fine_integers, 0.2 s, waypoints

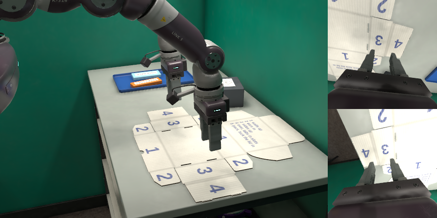R 604 -193 103, 6 0 -100, 0 100 0, 44. L 604 130 100, 6 -1 -100, -1 100 -1, 44. Base. Camera 291 -958 585, 22 88 -43, 96 -26 -4
60419,-19286,10325,-74,30812,48,4390,60382,13003,10018,-86,30798,-81,4390,0,0,0

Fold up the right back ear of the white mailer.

62179,-19894,8916,-76,30119,-20,390,62070,13590,8617,-83,30104,-146,390,3,4,-2
